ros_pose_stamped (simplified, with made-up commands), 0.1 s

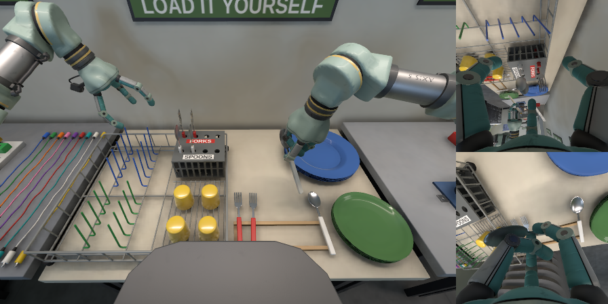R 468 -166 948, 9 16 -98, -80 -58 -17, 13, tips 0 25 108, 10 4 145, -8 3 144. L 594 278 1010, 8 -42 -90, 90 42 -11, 109, tips 0 63 146, 54 -31 147, -54 -31 146. Base. Head 0 46. Camera 107 0 1330, 69 0 -72, 0 -100 0
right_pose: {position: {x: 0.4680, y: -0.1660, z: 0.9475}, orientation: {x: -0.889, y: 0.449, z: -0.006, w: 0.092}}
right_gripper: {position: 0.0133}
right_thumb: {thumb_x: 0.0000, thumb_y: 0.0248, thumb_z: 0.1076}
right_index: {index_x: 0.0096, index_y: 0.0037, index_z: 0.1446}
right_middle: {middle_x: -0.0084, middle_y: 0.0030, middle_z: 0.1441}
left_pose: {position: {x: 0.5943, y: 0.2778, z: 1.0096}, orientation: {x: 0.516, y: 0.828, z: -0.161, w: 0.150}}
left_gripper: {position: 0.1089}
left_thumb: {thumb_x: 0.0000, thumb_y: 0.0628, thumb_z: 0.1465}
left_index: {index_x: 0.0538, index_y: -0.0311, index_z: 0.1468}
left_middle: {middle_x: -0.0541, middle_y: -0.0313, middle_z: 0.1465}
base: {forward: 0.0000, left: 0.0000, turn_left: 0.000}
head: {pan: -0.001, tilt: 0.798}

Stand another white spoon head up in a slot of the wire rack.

right_pose: {position: {x: 0.5054, y: -0.1070, z: 0.9812}, orientation: {x: -0.927, y: 0.310, z: -0.031, w: 0.207}}
right_gripper: {position: 0.0001}
right_thumb: {thumb_x: 0.0000, thumb_y: 0.0245, thumb_z: 0.1081}
right_index: {index_x: 0.0039, index_y: 0.0024, index_z: 0.1422}
right_middle: {middle_x: -0.0030, middle_y: 0.0022, middle_z: 0.1419}
left_pose: {position: {x: 0.5944, y: 0.2779, z: 1.0095}, orientation: {x: 0.516, y: 0.828, z: -0.161, w: 0.150}}
left_gripper: {position: 0.1095}
left_thumb: {thumb_x: 0.0000, thumb_y: 0.0627, thumb_z: 0.1464}
left_index: {index_x: 0.0534, index_y: -0.0307, index_z: 0.1468}
left_middle: {middle_x: -0.0544, middle_y: -0.0317, middle_z: 0.1465}
base: {forward: 0.0000, left: 0.0001, turn_left: 0.000}
